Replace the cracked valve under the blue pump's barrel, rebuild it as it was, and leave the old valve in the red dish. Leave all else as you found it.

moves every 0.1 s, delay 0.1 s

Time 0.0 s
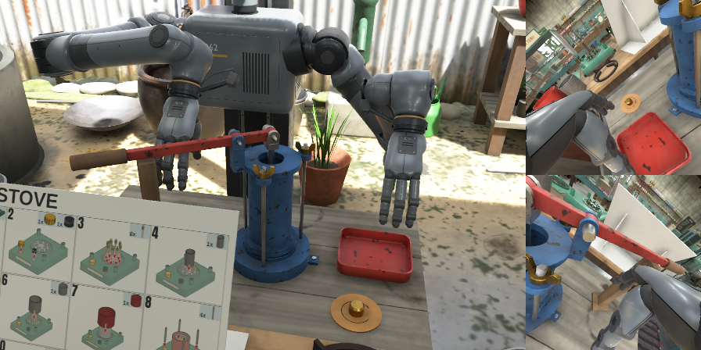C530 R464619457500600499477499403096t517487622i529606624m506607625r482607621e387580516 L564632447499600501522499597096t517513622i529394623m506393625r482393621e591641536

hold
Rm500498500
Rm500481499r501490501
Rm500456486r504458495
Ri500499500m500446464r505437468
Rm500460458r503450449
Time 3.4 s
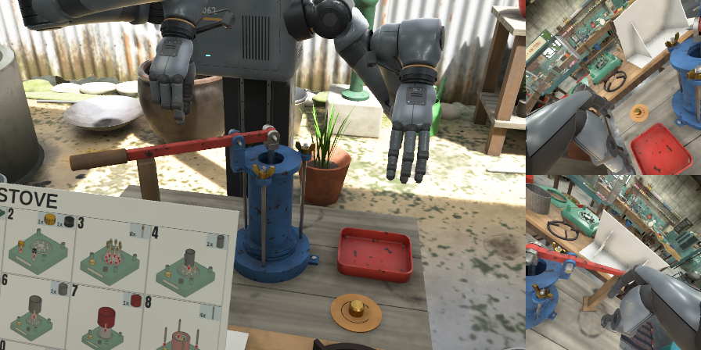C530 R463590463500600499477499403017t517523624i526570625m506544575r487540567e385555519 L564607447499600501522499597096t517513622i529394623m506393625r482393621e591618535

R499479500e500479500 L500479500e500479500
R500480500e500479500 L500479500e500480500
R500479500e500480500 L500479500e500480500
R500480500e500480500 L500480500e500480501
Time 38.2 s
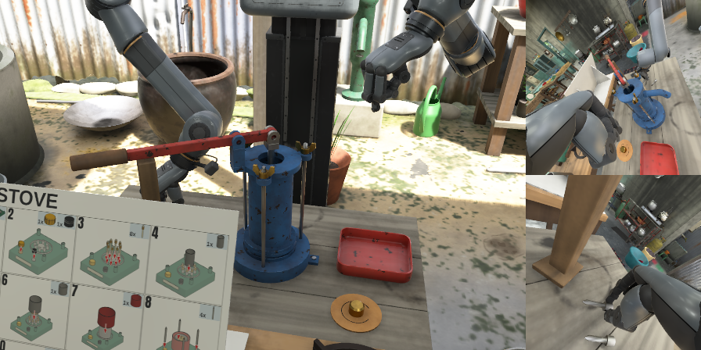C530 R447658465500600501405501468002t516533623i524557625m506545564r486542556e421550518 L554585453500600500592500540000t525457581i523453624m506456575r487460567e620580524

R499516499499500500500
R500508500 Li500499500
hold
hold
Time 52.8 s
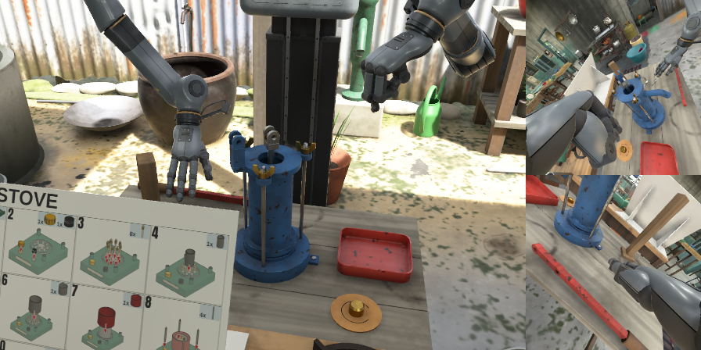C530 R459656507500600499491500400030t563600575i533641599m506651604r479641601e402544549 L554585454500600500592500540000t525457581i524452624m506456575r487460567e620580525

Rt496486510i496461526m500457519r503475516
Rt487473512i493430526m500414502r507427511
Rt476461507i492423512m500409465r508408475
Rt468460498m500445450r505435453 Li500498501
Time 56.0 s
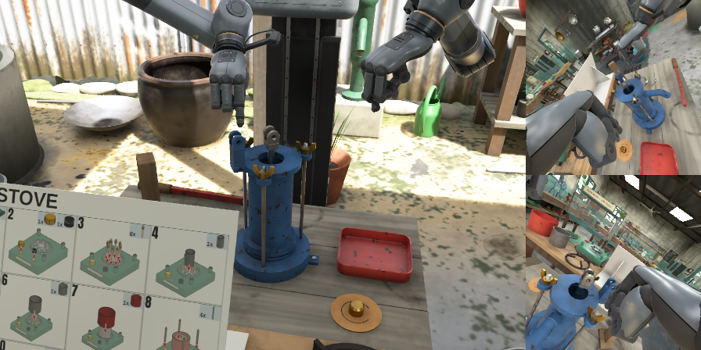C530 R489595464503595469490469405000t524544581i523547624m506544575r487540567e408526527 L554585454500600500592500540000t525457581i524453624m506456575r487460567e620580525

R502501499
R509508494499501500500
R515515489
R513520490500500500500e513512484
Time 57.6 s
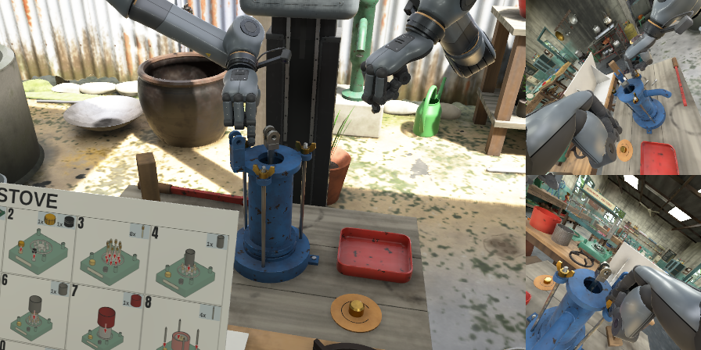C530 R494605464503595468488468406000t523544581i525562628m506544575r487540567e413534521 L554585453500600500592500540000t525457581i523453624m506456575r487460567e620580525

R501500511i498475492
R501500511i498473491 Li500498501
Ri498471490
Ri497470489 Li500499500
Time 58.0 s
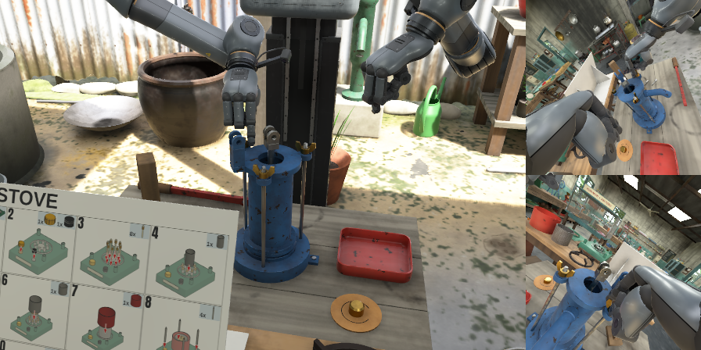C530 R494605465503595468488468406000t523544581i525562628m506544575r487540567e413534521 L554585453500600500592500540000t525457581i524453624m506456575r487460567e620580525

Ri497468488
Ri497467487
R501500513i497466486
R501501515i497468485 Li500498501
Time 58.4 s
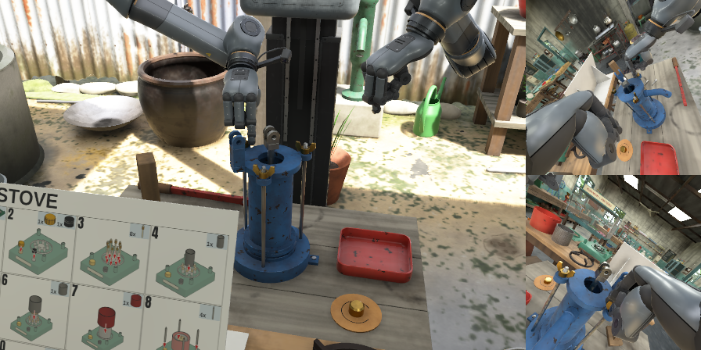C530 R495605465503595468489469406000t523544581i524551625m506544575r487540567e413534521 L554585453500600500592500540000t525457581i523453624m506456575r487460567e620580525

R499498509i499485492
Ri500498499 Li500499500
Ri500505503
Ri500504502 L501501499
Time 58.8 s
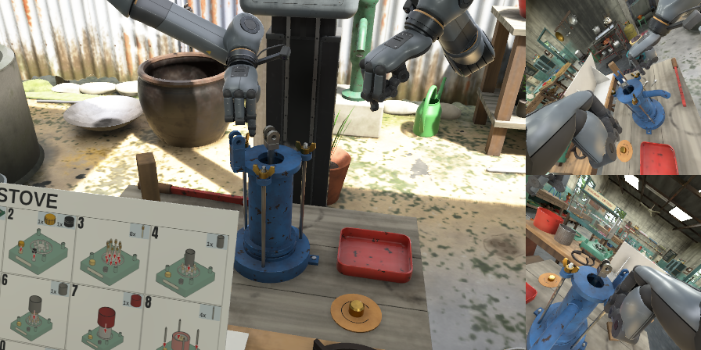C530 R495605469503595468489469406000t523543581i523541621m506544575r487540567e413535523 L553585454500600500592500540000t525457581i523453624m506456575r487460567e620580525

Ri500504502
Ri500502501
Li500498501
R495500500e496495503
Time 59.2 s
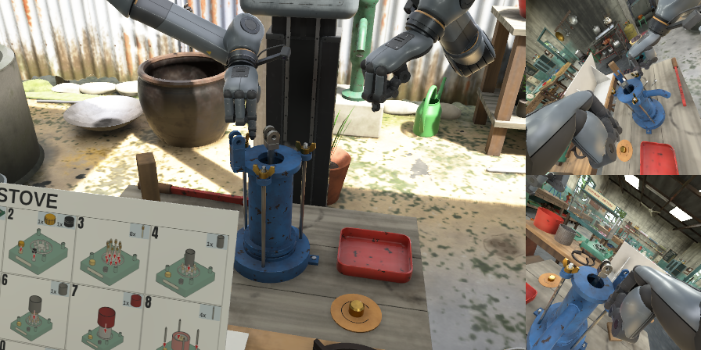C530 R495605469503595468489469406000t523544581i523547624m506544575r487540567e413535522 L554585454500600500592500540000t525457581i523453624m506456575r487460567e620580525

R487499500e492492509 Li500499500
R480499497e489489513
R477499491e489489514
R482499484i500503501e493489508
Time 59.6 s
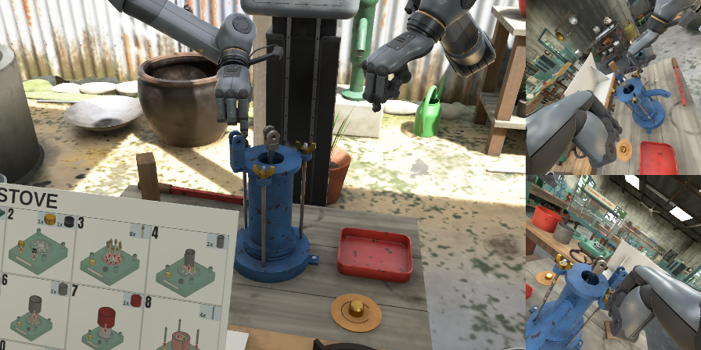C530 R489604468503595468490469406000t523544581i523545623m506544575r487540567e410532525 L554585454500600500592500540000t525457581i523453624m506456575r487460567e620580525

R492499478 L499500499i500498501
R503500478
R514500483i500505502 Li500499500
R520500492
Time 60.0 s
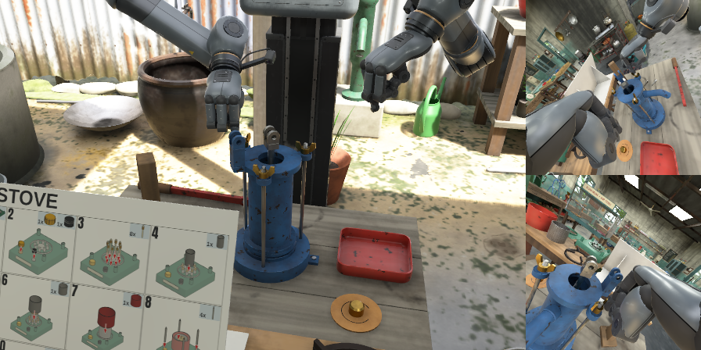C530 R487604460503595469489469406000t523544581i523544622m506544575r487540567e409530526 L554585454500600500592500540000t525457581i524452624m506456575r487460567e620580524

R522499503i500505502
R518499513i500502501e508506491
R511499521e503503497
R500499523 Li500498501
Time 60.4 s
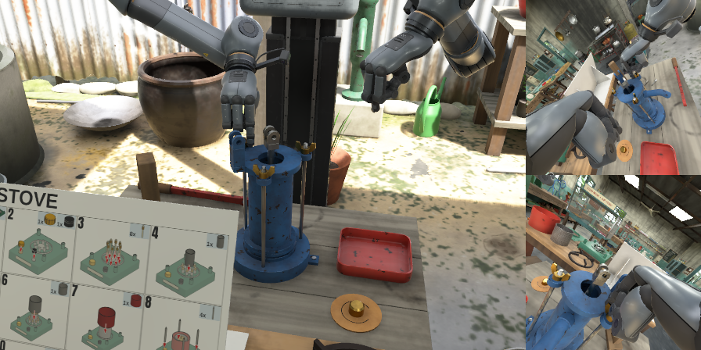C530 R494604462503595468489469406000t523544581i524552625m506544575r487540567e414533520 L554585453500600500592500540000t525457581i523453624m506456575r487460567e620580524

R489500520i500498499
R481500511 Li500499500
R475501500i500495499
R476501489i499494498
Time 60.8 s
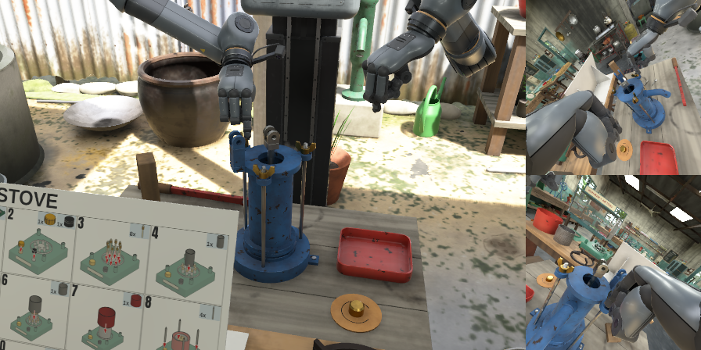C530 R491604468504595468490469406000t523544581i524551625m506544575r487540567e411532524 L554585454500600500592500540000t525457581i523453624m506456575r487460567e620580525

R484501480i499494498e498492502 L497500499
R499500478i500497499e506494490 Li500498501
R513500481i500499500 L501501499
R520500490i500501500 L503500500i500499500
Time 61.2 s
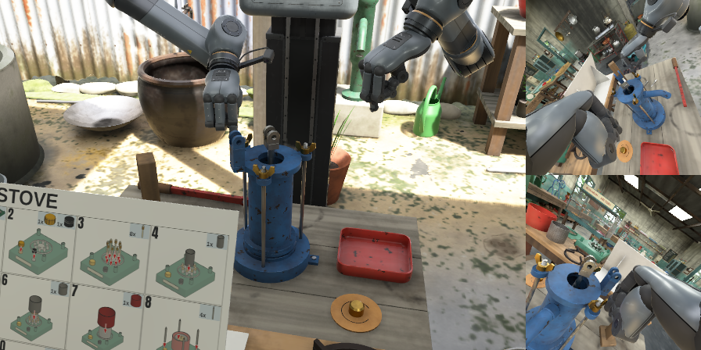C530 R486604461503595468489469406000t523544581i523542622m506544575r487540567e409529526 L553585454500600500592500540000t525457581i524453624m506456575r487460567e619580524

R523500501i500503501
R520499511i500502500
R513499520i500502501
R503500523i500502500e496501504
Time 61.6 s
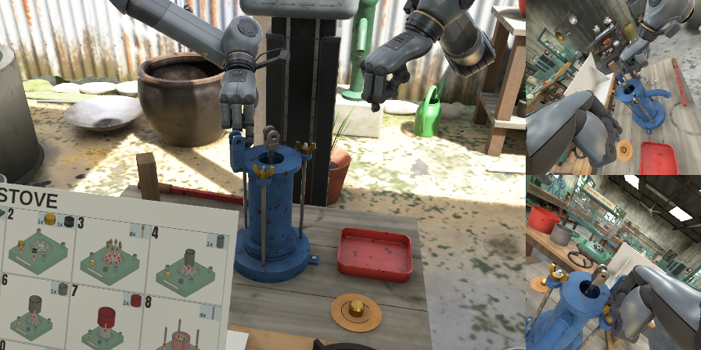C530 R494604461503595468489469406000t523543581i524548624m506544575r487540567e414532520 L554585453500600500592500540000t525457581i523453624m506456575r487460567e620580524

R491500522i500499500 Li500498501
R482499513
R477500503i500497499 Li500499500
R480500491i500496499
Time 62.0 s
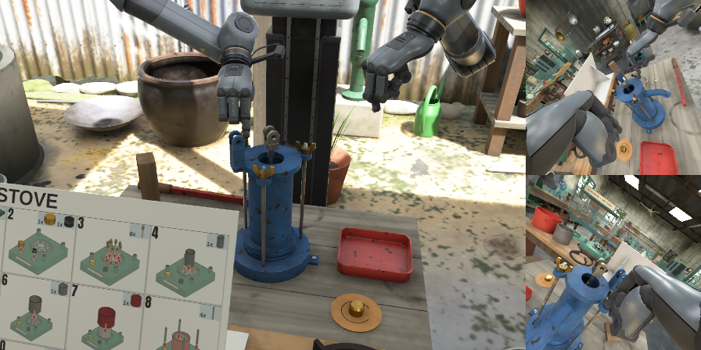C530 R491604468503595468490469406000t523544581i524549624m506544575r487540567e411531524 L554585454500600500592500540000t525457581i524452624m506456575r487460567e620580525

R486501482e497491503
R497500478 L499500499
R508500479 L500501499
R517499486i500501500 Li500498501
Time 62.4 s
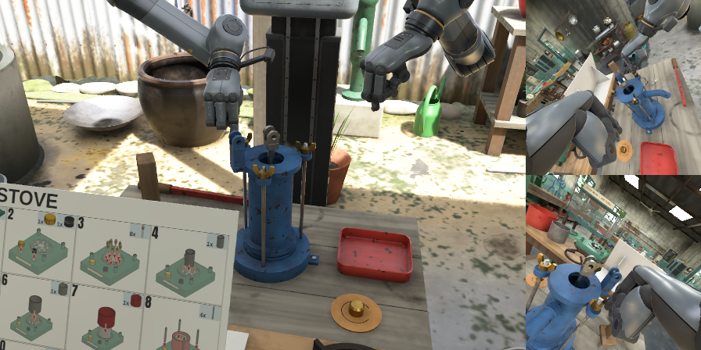C530 R486604461503595468489469406000t523543581i523545623m506544575r487540567e409528526 L553585454500600500592500540000t525457581i523453624m506456575r487460567e620580524

R522499498i500502500
R521499509 Li500499500
R515500519i500502501e506506494
R505500523i500501500e499501501
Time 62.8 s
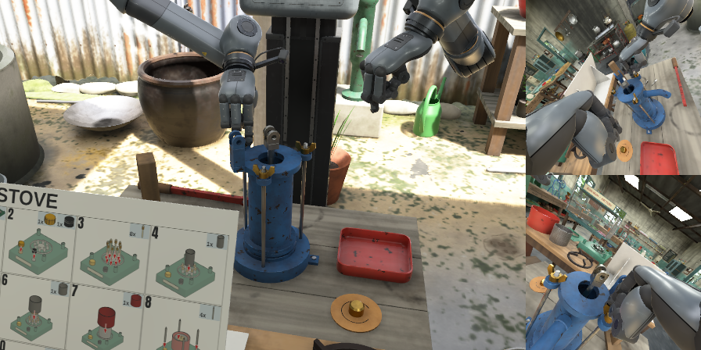C530 R494604461503595468489469406000t523543581i524548624m506544575r487540567e414532520 L553585453500600500592500540000t525457581i523453624m506456575r487460567e620580524

R493499522
R484500515i500497499 Li500498501
R478500505i500498499
R479500494i500498499 Li500499500
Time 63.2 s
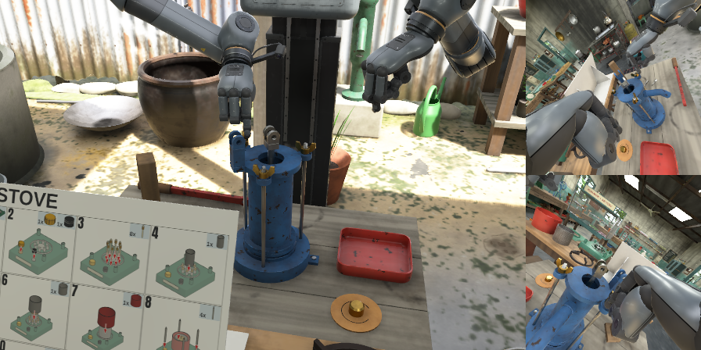C530 R491603468503595468490469406000t523544581i524548624m506544575r487540567e411531523 L554585454500600500592500540000t525457581i524453624m506456575r487460567e620580524

R484500484
R494500478e501494497
R506500478e509499487
R516500485e513502482
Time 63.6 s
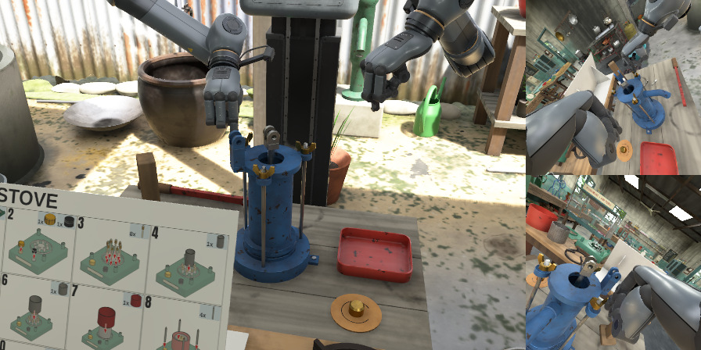C530 R486603462503595468489469406000t523543581i523545623m506544575r487540567e409528527 L553585454500600500592500540000t525457581i523453624m506456575r487460567e620580524

R521500495 Li500498501
R521499506i500502501
R517499516i500502501 Li500499500
R508499522
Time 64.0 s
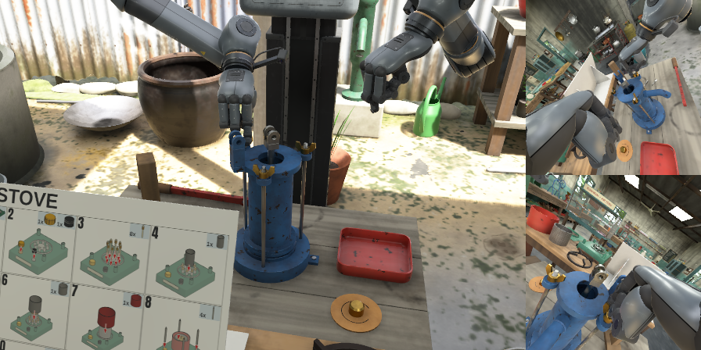C530 R494603461503595468489469406000t523544581i524548624m506544575r487540567e414530520 L553585453500600500592500540000t525457581i524452624m506456575r487460567e620580524

R495499522i500499500
R490498515
R494496505i500499500 Li500498501
R500495499i500499500e500494499
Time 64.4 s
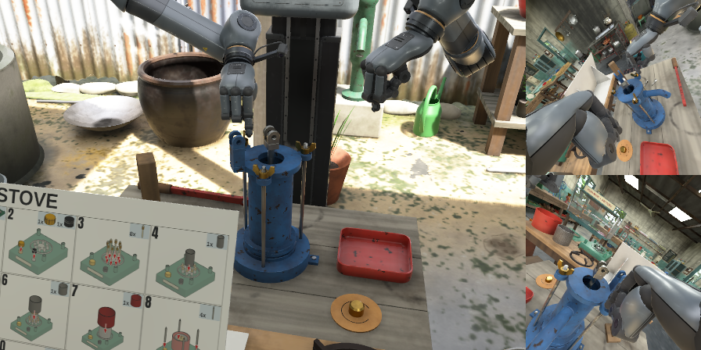C530 R493603468503595468489469406000t523544581i524548624m506544575r487540567e412532523 L554585454500600500592500540000t525457581i523453624m506456575r487460567e620580525

Li500499500
hold
hold
hold
